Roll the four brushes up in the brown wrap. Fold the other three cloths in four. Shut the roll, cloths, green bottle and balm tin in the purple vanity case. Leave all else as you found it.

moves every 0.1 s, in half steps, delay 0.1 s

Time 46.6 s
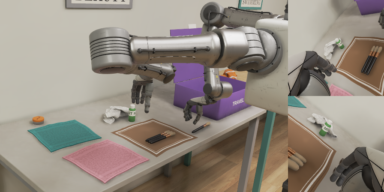C519 R567657625491599510427487567026t515530634i525571635m507571635r489572632e580529624 L506616554502600495527495404104t509510633i525388635m507387635r489387631e481545450

R499490508499500497500e513486513
R496478518495500496500e532466531
R493464529492500493500e548448541
R490454537490500491500e559434544
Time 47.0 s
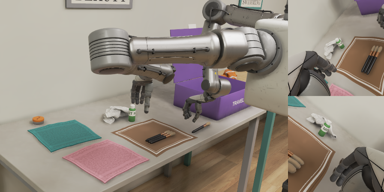C519 R566653628494600507427491567026t515530634i525571635m507571635r489572632e586523629 L506616554502600495527495404104t509510633i525388635m507387635r489387631e481545450

R490450539489500490500e564432542
R488450538489500490500e562436535
R489456534490500491500e549448522
R491464527492500493500e537462514
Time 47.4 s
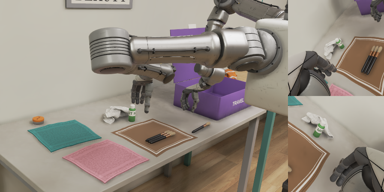C519 R564644636501600500426501568026t515530634i525571635m507571635r489572632e598510636 L506616554502600495527495404104t509510633i525388635m507387635r489387631e481545450

R497476516493500496500e523478507
R500490506e508492502
Re498502499
hold
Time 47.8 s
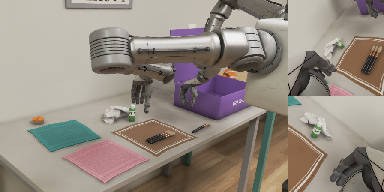C519 R563641638503600497426505568026t515530634i525571635m507571635r489572632e602507637 L506616554502600495527495404104t509510633i525388635m507387635r489387631e481545450

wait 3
R504500499
hold
R504500501
hold
hold
R504498499
R506500496498502499500
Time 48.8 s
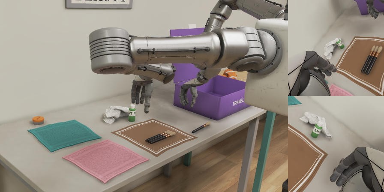C519 R563641638503600496426505568026t515530634i525571635m507571635r489572632e602507637 L506616554502600495527495404104t509510633i525388635m507387635r489387631e481545450

R511506487492508499500
R515514473484516499500
R521522461473526498500
R525524449465534497500e515526519
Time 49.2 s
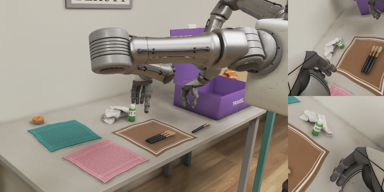C519 R565643634504599488432511573026t515530634i525571635m507571635r489572632e603510639 L506616554502600495527495404104t509510633i525388635m507387635r489387631e481545450

R525526435457542497500e521532526
R522522421450550498500
R513516409442558498500
R502508402435566498500
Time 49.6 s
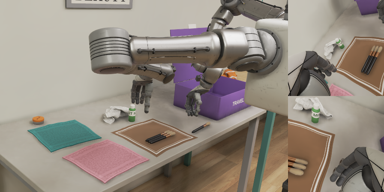C519 R569648615494588452464543583026t515530634i525571635m507571635r489572632e608517644 L506616554502600495527495404104t509510633i525388635m507387635r489387631e481545450

R486496401431574499500e532546529
R470482404424582501500e540550532
R453468417420590501500e545552531
R436454439417596503500e546552527
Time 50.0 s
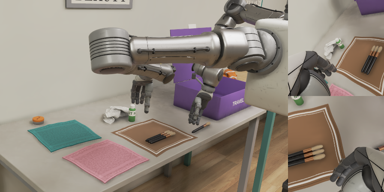C519 R561644595456554428508582557026t515530634i525571635m507571635r489572632e616527651 L506616554502600495527495404104t509510633i525388635m507387635r489387631e481545450

R421444470417600504500e553552526
R422434502415602510500
R441424533419598522500e596564533 Le498500506
R466418560419604530500e606570528
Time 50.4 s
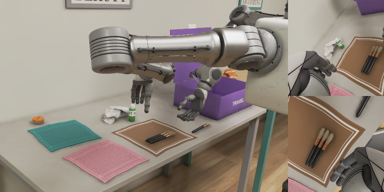C519 R544632594414518452522598497026t515530634i525571635m507571635r489572632e629537656 L505616553502600495527495404104t509510633i525388635m507387635r489387631e481545450

R473422565401616520500
R478446568376624506500
R489474574361622499500
R511498583361618499500
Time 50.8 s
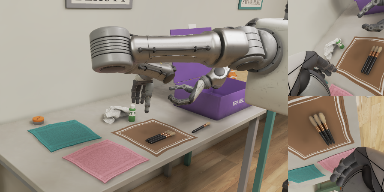C519 R537618612405503531479566428026t515530634i525571635m507571635r489572632e648555659 L506616554502600495527495404104t509510633i525388635m507387635r489387631e481545450

R535518585367612501500
R556534581375608502500e585590477
R571544572386606501500e583584472
R582552558399600501500
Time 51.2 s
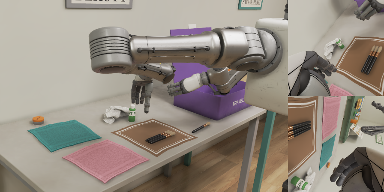C519 R547625631450556566419496442026t515530634i525571635m507571635r489572632e665573655 L506616554502600495527495404104t509510633i525388635m507387635r489387631e481545450

R588554546410594500500
R588550535420588499500e566544471
R585546523431580499500e560540469
R580540513442570498500e554534471
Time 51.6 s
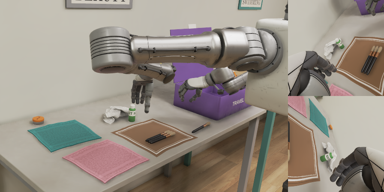C519 R566637638487592537403481514026t515530634i525571635m507571635r489572632e680582648 L506616554502600495527495404104t509510633i525388635m507387635r489387631e481545450

R572534506453560497500e543522476
R561528501463552496500e534518480
R547520498472540495500e524514485
R535514497480528496500e516510488
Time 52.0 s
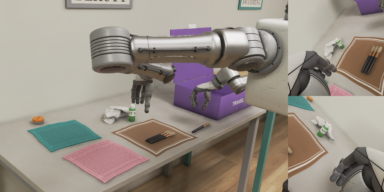C519 R581645638498600507417494556026t515530634i525571635m507571635r489572632e689586644 L506616554502600495527495404104t509510633i525388635m507387635r489387631e481545450

R521506499488518498500e508506494
hold
hold
R501498498
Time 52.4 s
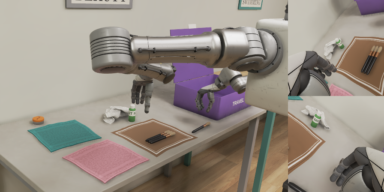C519 R584646638500600500424500565026t515530634i525571635m507571635r489572632e690586643 L506616554502600495527495404104t509510633i525388635m507387635r489387631e481545450

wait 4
R501498498
hold
hold
R501522498
R501546498t500499500i500501500m500501500r500501499
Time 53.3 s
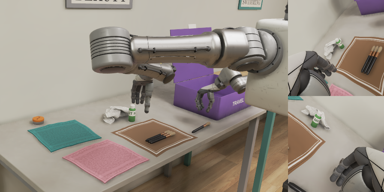C519 R584648638500600500424500565026t515530634i525571635m507571635r489572632e690587643 L506616554502600495527495404104t509510633i525388635m507387635r489387631e481545450

R501564498
R502568501r500501500
R503564499
R501550498
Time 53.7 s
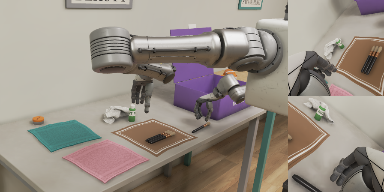C519 R584662638500600500424500565028t515529634i525572635m507572635r489573631e690595638 L506616554502600495527495404104t509510633i525388635m507387635r489387631e481545450

R503538499e494514492
R503528499e493510496
R501520498e496510494
R501516498
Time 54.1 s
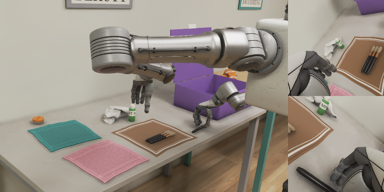C519 R584669638500600500424500565028t515529634i525572635m507572636r489573632e689598636 L506616554502600495527495404104t509510633i525388635m507387635r489387631e481545450

R502512501
R502508501
hold
hold
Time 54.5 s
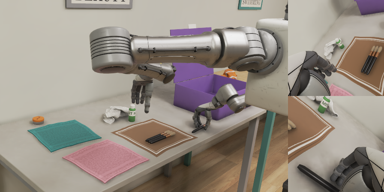C519 R584670638500600500424500565028t515529634i525572635m507572635r489573632e689599636 L506616554502600495527495404104t509510633i525388635m507387635r489387631e481545450

Rt500501500i500499500m500499500r500499500
Rt500502500
Rr500497500
Rt501506498i500497499m500498499
Rt501510498i500495499m500497499
Rt501509498
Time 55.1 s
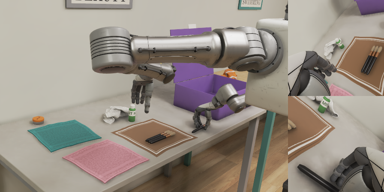C519 R584671638500600500424500565020t516534633i525569635m507570635r489570632e689599636 L506616554502600495527495404104t509510633i525388635m507387635r489387631e481545450

Rt500506499
Rt500503500i500498500m500499500
Rt500502500m500499500r500495500
Rt500503500i499498500m500498500r500494500
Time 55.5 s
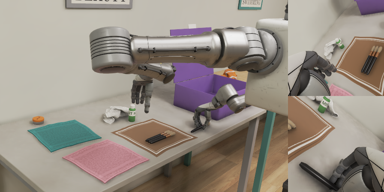C519 R584671638500600500424500565013t517539633i525567635m507568635r489569632e689599636 L506616554502600495527495404104t509510633i525388635m507387635r489387631e481545450

Rt500503499i499497499m500498500r500494500
Rt500503499m500498500
Rt500504499i500496499m500498500r500498499
Rt500504499i500497500r500498499
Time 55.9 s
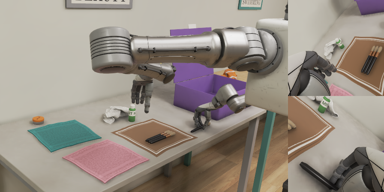C519 R584671638500600500424500565011t517539633i524566635m507566635r489564632e689599636 L506616554502600495527495404104t509510633i525388635m507387635r489387631e481545450

Rt500505499
Rt500505499r500499500
Rt500506499i500497499m500499500
Rt500506499i500496499m500498500
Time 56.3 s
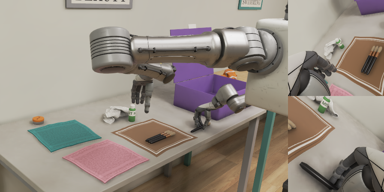C519 R584670638500600500424500565011t517539633i524566635m507566635r489564632e689599636 L506616554502600495527495404104t509510633i525388635m507387635r489387631e481545450

Rt500506498
Rt500507498
hold
hold
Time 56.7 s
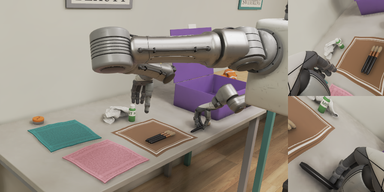C519 R584670638500600500424500565010t517539634i525565635m507565635r489564632e689599636 L506616554502600495527495404104t509510633i525388635m507387635r489387631e481545450

R501498498
R501494498
R503488499
R503484499
R503482499
R501480498
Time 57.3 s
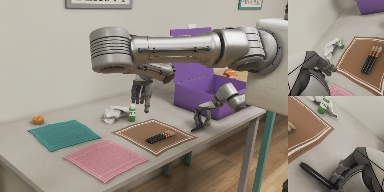C519 R584668638500600500424500565010t517539634i525565635m507565635r489564632e689598636 L506616554502600495527495404104t509510633i525388635m507387635r489387631e481545450

R496478494
R489478488501502503500
R471474472506506506500
R454470454510508509500
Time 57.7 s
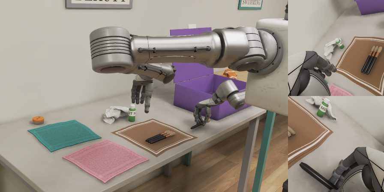C519 R581663635498600502425497566010t517539634i525565635m507565635r489564632e687600636 L506616554502600495527495404104t509510633i525388635m507387635r489387631e481545450

R437470435513508513500e437560473
R429474427514508515500t500507498i499495499e424564467
R429480428514508515500t500507498e423564460
R432490430513504513500t500507498e424560456
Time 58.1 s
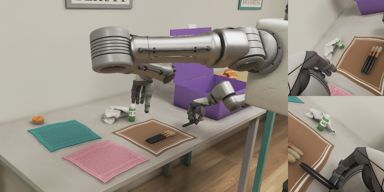C519 R568658624490599510429485569010t517539634i525565635m507565635r489564632e673613629 L506616554502600495527495404104t509510633i525388635m507387635r489387631e481545450

R432498430513502513500t500507498e423552452
R429504428513500513500t500507498e422548449
R427508426513500513500t500507498e422542447
R429514427513500513500t500507497e423538446
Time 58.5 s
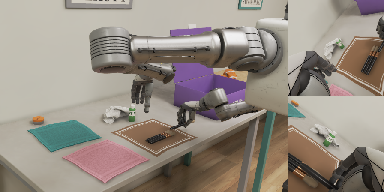C519 R550659607480596521433471568010t517539634i524565636m507565635r489564632e657623618 L506616554502600495527495404104t509510633i525388635m507387635r489387631e481545450

R436514433511500512500t500507497e433528449
R446514445509500511500t500507498e445522457
R466514464506498508500t500507498
R485516482t500507498
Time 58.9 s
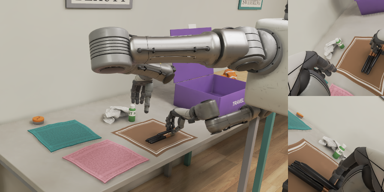C519 R539661597474593528435462566010t517539633i524565636m507565635r489564632e645628609 L506616553502600495527495404104t509510633i525388635m507387635r489387631e481545450

R497516495t500507498
R503518499t500507498
R503518499t500507498r500499500
R503516499t500507498
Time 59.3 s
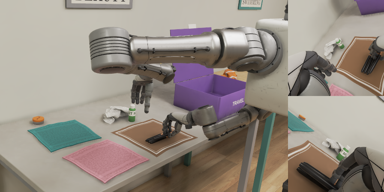C519 R537665595473592528435461566010t517539633i524565636m507565635r489564632e645629608 L506616554502600495527495404104t509510633i525388635m507387635r489387631e481545450

R502512501t500507498
R502510501t500507498
Rt500507498
Rt500507498
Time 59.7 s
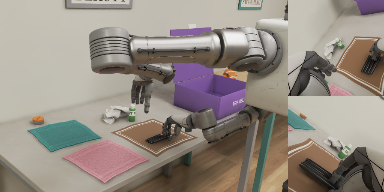C519 R537668595473592528435461565010t517539633i524565636m507565635r489564632e645629607 L506616554502600495527495404104t509510633i525388635m507387635r489387631e481545450

Rt500507498
Rt500507498
Rt500507498
Rt500507498
R504498501t500507498
Rt500507498
Rt500507498
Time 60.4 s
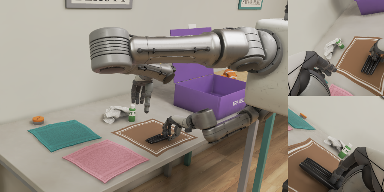C519 R537668595473592528435461565010t517539633i524565636m507565635r489564632e645629607 L506616554502600495527495404104t509510633i525388635m507387635r489387631e481545450

Rt500507498
Rt500507498
Rt500507498
Rt500507498
Rt500507498
Rt500507498
Rt500507498i500495498
Rt499507498
Rt499506498i500496498
Rt500503499i500498500m500499500r500499500
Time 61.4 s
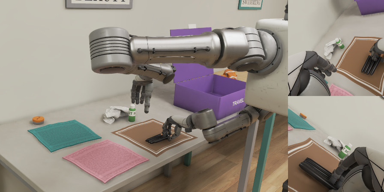C519 R537668595473592528435461565010t517539633i525565635m507565635r489564632e645629607 L506616554502600495527495404104t509510633i525388635m507387635r489387631e481545450

Rt500501500i500500501m500501500r500499500
Rt500499500i499501500r500501500
Ri499501500m500501500r500502500
Rt500499500i500501500m500502500
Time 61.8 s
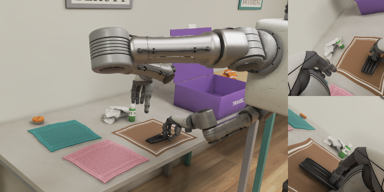C519 R537668595473592528435461565013t516537634i524566636m507566635r488565632e645629607 L506616554502600495527495404104t509510633i525388635m507387635r489387631e481545450

Rt500499500i500502500m500502500r500502500
Rt500498500i500503500m500503500r500503500
Rt499497500r500505499
Rt499496500r500503499
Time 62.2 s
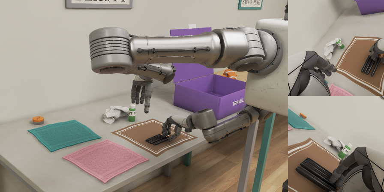C519 R537668595473592528435461565018t516535634i524569636m507569635r488568632e645629607 L506616554502600495527495404104t509510633i525388635m507387635r489387631e481545450

hold
Rt499496501i500502500m500502500r500502500
hold
Rt499497500i500502500m500503500r500503500
hold
Rr500501500
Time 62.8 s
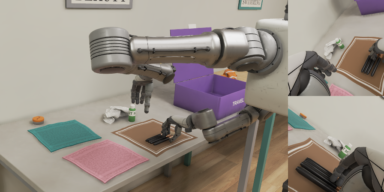C519 R537668595473592528435461565027t515529634i524572636m507572635r488573631e645629607 L506616554502600495527495404104t509510633i525388635m507387635r489387631e481545450

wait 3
R502496501 L504502501t500499500i500501500m500501500r500501500
R504494501 L504504501500498500500i500502500m500502500r500502500
R504492501 L506508502502496501500t500496501i500502501r500503500
R504490499 L508510502502496501500t500490502i500505501m500504500r500504500
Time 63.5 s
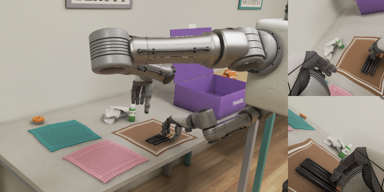C519 R538667596473592527435461565027t515529634i524572636m507573635r488573631e646629607 L506617554502600496529495404103t509508633i525389635m507389635r489389631e481546450

R504488499 L508512502500496500500t500497500i500503500m500503500r500502500
R504488499e496494507 L507514504500494500500t500496501i500503501m500501500r500504500
R504490501 L509518505502492501500t500484501i500509501m500505500r500504500
R504488501 L509520505502494501500t500500499i500502499m500503500r500503500
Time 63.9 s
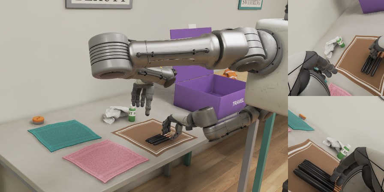C519 R538665595473592528435461565027t515529634i524572636m507573635r488573631e645629608 L507620555502600496532496405094t510503635i525393636m506392635r489393631e481551452

R504488501 L511520506502494501500t500502499i500501499m500505500r500504500
R506488500 L511520506502492501500t499505498i500499499m500505500r500505500
R506488500 L513522506502492501500t500499499i500504500m500505500r500505500
R506488500 L511522506502492501500t500497500m500505500r500505500
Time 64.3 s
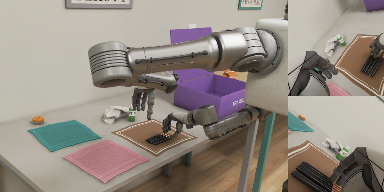C519 R538663596473592528435461565027t515529634i524572636m507573635r488573631e646628609 L508625556502600498537497407086t510500634i525397636m506398635r489398631e481557454

R506490500 L510522508502492501500t501496500i500504500m500504500r500504500
R506492500 L510522508503492499500t500493500m500502500r500505500
R506492502 L512522508503492499500t501480500i500510501m500505500
R510492503 L513524506502492501500t500499500i500502500m500503500
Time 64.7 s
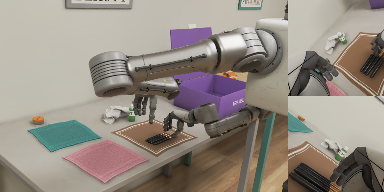C519 R539661596473592528435461565027t515529634i524572636m507573635r488573631e646628609 L510630557503600499542498409075t511493634i525402636m506402635r489404631e481564456

R513492504498500499500 L514526509502492501500t500501500i500503500m500505500r500504500
R518492508495500496500 L514526509500492500500t500503500i500502499m500505500r500505500
R523494512493500496500 L515526511502492501500t500497500m500505500r500505500
R528494518491500495500e520490521 L515528511502490501500i500504500m500505500r500505500
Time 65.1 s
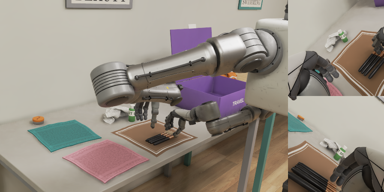C519 R542660597474593525434464566027t515529634i524572636m507573635r488573631e649628611 L512636559503600500548499412065t512490634i525408635m506409635r489409631e483572459

R532494519489500494500 L517530512502490501500t501497500i500505500m500504500r500504500
R532492519490500492500 L519532513502490501500t501497500i500505500m500505500r500505500
R534494519488500492500 L519532513504490499500t501496500i500505500m500504500r500504500e512540521
R535494522488500492500 L517532512504490501500t501496500i500505500m500505500r500504500
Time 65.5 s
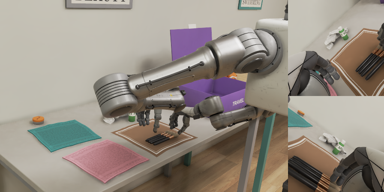C519 R548659600479596518433472569027t515529634i524572636m507573635r488573631e655626615 L516643562503600502554500416055t513486634i525414635m506414635r489414631e485581463

R534494519488498492500 L519532513502490501500t501496500i500505500m500504500r500504500
R532496519488498492500e525480525 L519534513502490501500t501496500i500505500m500505500r500504500
R530498518490500492500 L518534514504490499500t501496500i500504500r500504500
R526498517490500492500 L517534512504490501500t501496500i500504500m500504500r500504500
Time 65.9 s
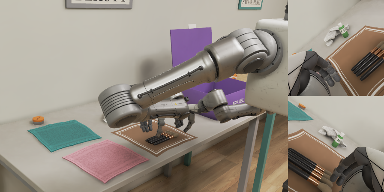C519 R556659605485599508431484570027t515529634i524572636m507573635r488573631e661622619 L519651565503600505561502421043t514480634i525421635m506421635r489420631e489589466

R523500512491500495500 L517534512502490501500t501496500i500503500m500503500r500503500
R520504509491500495500 L517536512502490501500t501496500i500504500m500504500r500504500
R518514508491500495500 L517538512504490499500t501496500e522536516
R516522507493500496500 L517540512504490499500t501496500i500504500m500503500r500504500e520534515
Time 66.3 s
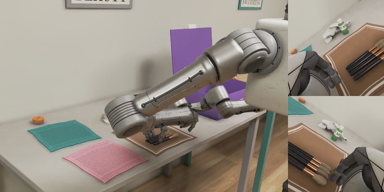C519 R560660607488599502430490571027t515529634i524572636m507573635r488573631e666620621 L522658568503600507566503425035t514476634i525424635m506425635r489424631e494598469

R515524507495500496500 L515536511504492501500i500502500m500501500
R510520503494500498500 L512526508502494501500t501488498i500507499m500504499
R506512502 L508512502t500498500i500501500m500501500
Lt500494499i500503500m500502500
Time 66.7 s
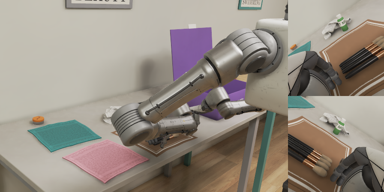C519 R562664608491600498430495571027t515529634i524572636m507573635r488573631e668620621 L525665570503600509570504429023t516468633i525430635m506428635r489427631e497603471

L501500498502500501500t499504501i500497501m500499501
Li500498500
hold
hold
